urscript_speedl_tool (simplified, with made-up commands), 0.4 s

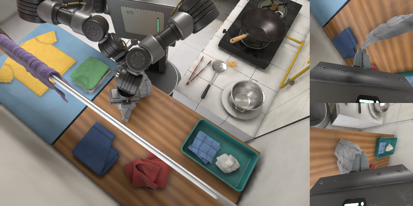R -58 740 434, 55 82 -17, 78 -58 -24, 2. L -150 739 288, -30 95 -7, 93 30 20, 2. Base. Camera 1751, -1 93 38, 100 1 0

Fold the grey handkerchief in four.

right: speedl(in_tool([-0.026, 0.024, 0.097, -0.02, 0.01, 0.01]), a=5)
right: rq_move(255)
left: speedl(in_tool([-0.059, 0.071, 0.046, 0.00, 0.00, 0.00]), a=5)
left: rq_move(255)
set_base([0.000, 0.000, 0.000])
